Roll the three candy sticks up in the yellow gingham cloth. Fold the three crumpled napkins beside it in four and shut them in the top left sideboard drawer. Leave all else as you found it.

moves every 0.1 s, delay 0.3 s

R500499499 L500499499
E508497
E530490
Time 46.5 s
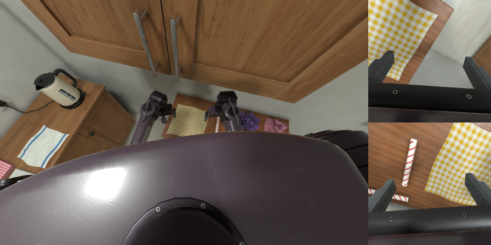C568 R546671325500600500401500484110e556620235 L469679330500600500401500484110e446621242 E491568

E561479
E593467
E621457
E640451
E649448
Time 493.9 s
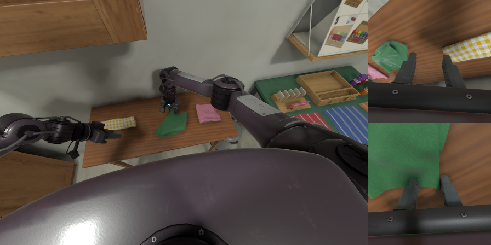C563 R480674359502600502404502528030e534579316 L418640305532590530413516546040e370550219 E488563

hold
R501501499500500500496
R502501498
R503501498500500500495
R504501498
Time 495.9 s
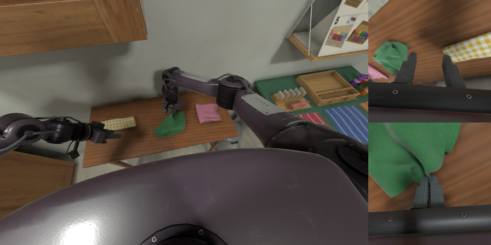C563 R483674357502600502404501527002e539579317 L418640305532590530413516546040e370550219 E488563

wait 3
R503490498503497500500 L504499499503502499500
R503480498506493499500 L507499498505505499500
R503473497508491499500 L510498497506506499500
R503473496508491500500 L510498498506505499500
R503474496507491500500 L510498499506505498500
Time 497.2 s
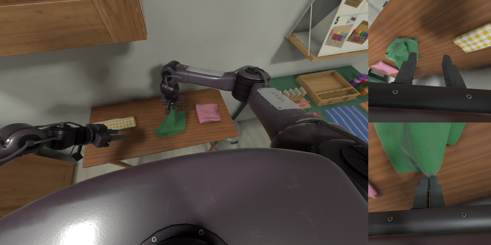C563 R484656355500598521400499505002e553573321 L424639305541583538421511560040e370550215 E488563

R505471495511490502500 L512498500505506498500
R505470495511490502500 L512499501506505499500
R505470495512490502500 L512499500506505499500
R506471494512491502500 L512499500506506498500
R507470494511491502500 L512498501506506498500
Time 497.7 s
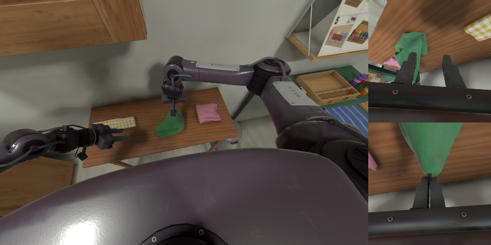C563 R486640353492592539401497486002e564567323 L430639305547578542428506569040e370550215 E488563

R507471495511490502500e522488497 L512498502506505498500
R506473495512490502500e521488496 L513498502506505499500
R505474495512491502500 L513499502506505499500
R505474495510492504500 L513499502505502497500
R505475495508492505500 L513499503504498496500
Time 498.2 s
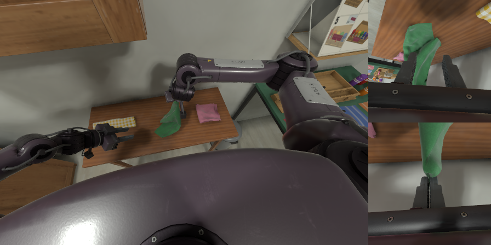C563 R489624351480580556406499467002e576561321 L436638306554571545436500577040e370551216 E488563

R504476496508492505500 L514499503504496495500
R504477496508492505500 L514500504504496495500
R504478495508492505500 L514501504504496496500
R504478495508492505500 L514501505504496496500
R504478496508493506500e529493479 L515501505504496495500
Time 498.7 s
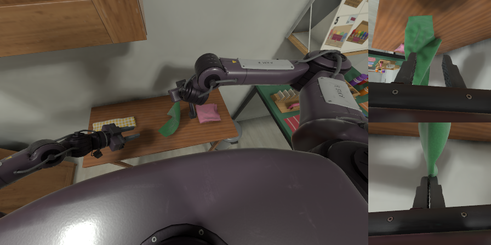C563 R491611349464568565412498453002e591558316 L443638309558563552434499575040e369553219 E488563

R503478496508493506500 L516502505504496495500
R503479496509492505500 L515502505504497496500
R503480496509492505500 L515502506505497496500
R504480496508492506500 L516503506505496495500
R503482496508493505500 L515502505504496495500
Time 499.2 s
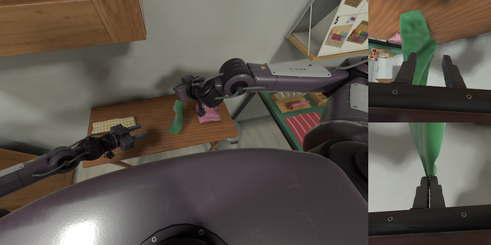C563 R492600347451555568418498442002e603555307 L450639312559555559429499571040e369556223 E488563

R502489498505496503500 L509501503
R501496499 L503500501
hold
hold
R500499499
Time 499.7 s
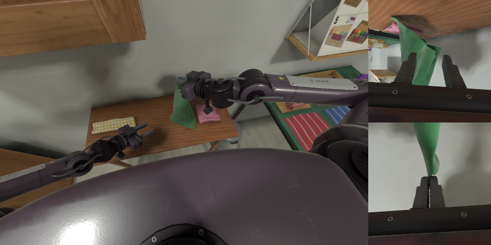C563 R493592346440542568425500434002e614555296 L456641315559547566426500567040e370562229 E488563

hold
hold
hold
L500500500
hold
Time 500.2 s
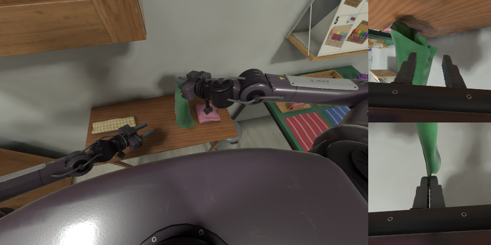C563 R493592346440542568425500434002e614555295 L456641315559547566426500567040e370562229 E488563

hold
hold
hold
hold
hold
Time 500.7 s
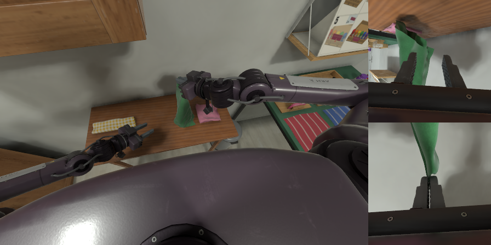C563 R493592346440542568425500434002e614555295 L456641315559547566426500567040e370562230 E488563

hold
hold
hold
hold
hold
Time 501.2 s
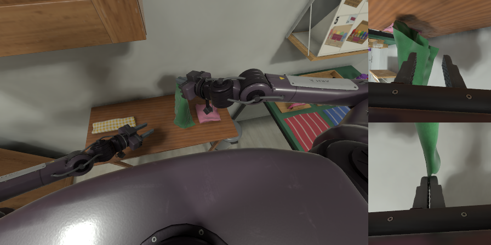C563 R493592346440542568425500434002e614555295 L456641315559547566426500567040e370562230 E488563

hold
hold
hold
hold
hold
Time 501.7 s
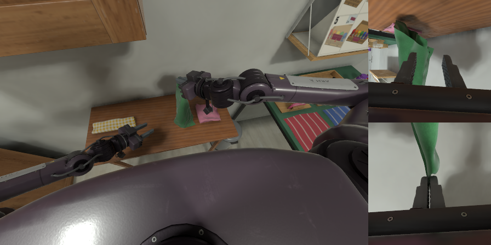C563 R493592346440542568425500434002e614555295 L456641315559547566426500567040e370562230 E488563

hold
hold
hold
hold
hold
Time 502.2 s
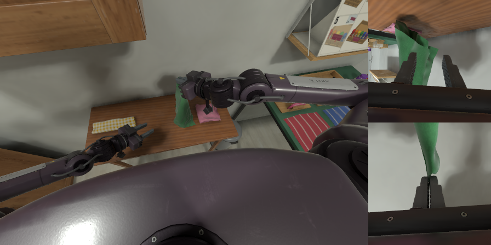C563 R493592346440542568425500434002e614555295 L456641315559547566426500567040e370562230 E488563

hold
hold
hold
hold
hold
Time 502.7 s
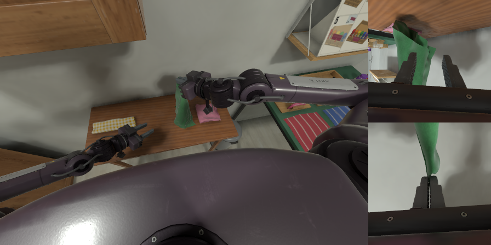C563 R493592346440542568425500434002e614555295 L456641315559547566426500567040e370562230 E488563

hold
hold
hold
hold
hold
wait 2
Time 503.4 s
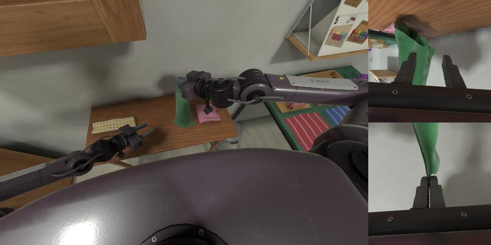C563 R493592346440542568425500434002e614555295 L456641315559547566426500567040e370562230 E488563

hold
hold
R500495497501495500500 L497499501500503500500
R499490495501492500500 L494498503500506500500
R499490495500491500500 L493497505501506499500
R499492495500490500500 L493498505501506499500
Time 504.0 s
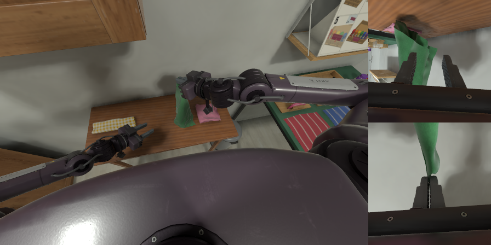C563 R493592346439542567426500433002e615555294 L456641315560547565426500568040e370562229 E488563

R498494495500488501500 L494498505500507500500
R497496493500486500500 L495498506500507500500
R497497493500485500500 L497498506501507500500
R496498493500485500500 L498498506501507500500
R496498493500485500500 L498498507500507500500e501499513
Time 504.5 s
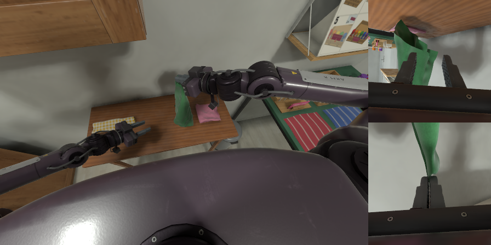C563 R492588344428542556439500421002e617553291 L453640318567546558434500575040e370560230 E488563

R496497493500484500500 L499498507500506500500
R496498493500484500500 L500498508500506500500
R495498492500485500500 L500498508500506500500
R496498492500485500500 L501498508500506500500
R496499493500485500500 L501498508500506500500
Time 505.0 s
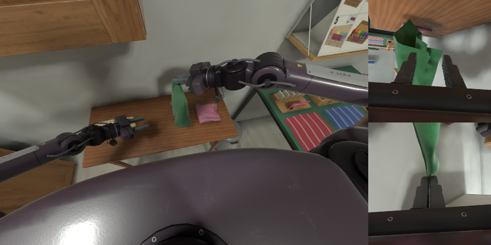C563 R489587340414542530467500406002e618552289 L451639322574546549445500584040e370560235 E488563

R496499493500485500500e492497513 L502498509500506500500
R497499493500485500500 L502499510500506500500
R498499494500488500500 L502498510500506500500
R498500495500491500500 L503498510500506500500
R498499495500492500500 L504498510500506500500
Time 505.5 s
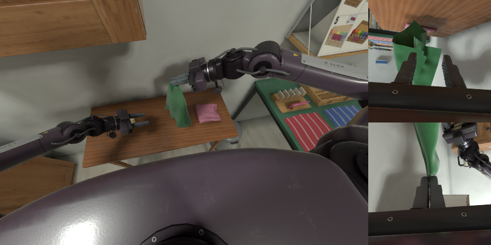C563 R487587336409542504495500400002e615551294 L451639327580545540456500590040e371561243 E488563

R498499496500493500500 L505498509500505500500
R499499497500495500500 L504498506500503500500
hold
hold
hold
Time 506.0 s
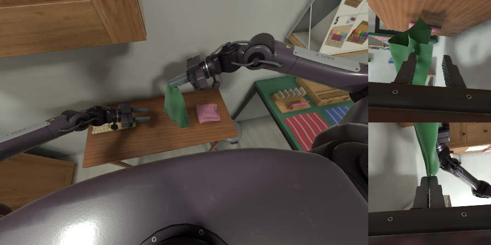C563 R486587334410542490511500401002e613551297 L453638333583545531465500594040e373562249 E488563

hold
L500500499
R499500499
R499500499
hold
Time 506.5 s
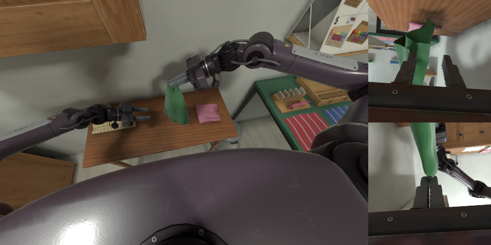C563 R486587334410542489512500401002e612551298 L453638333584545531466500594040e373562250 E488563

hold
hold
hold
hold
hold
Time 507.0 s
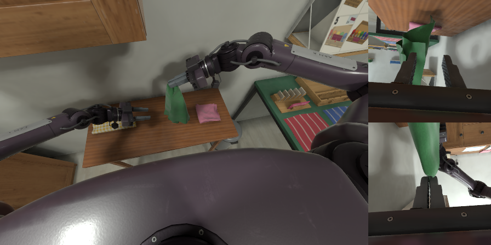C563 R485587334410542489512500401002e612551298 L453638333584545531466500594040e373562250 E488563

hold
hold
hold
hold
hold
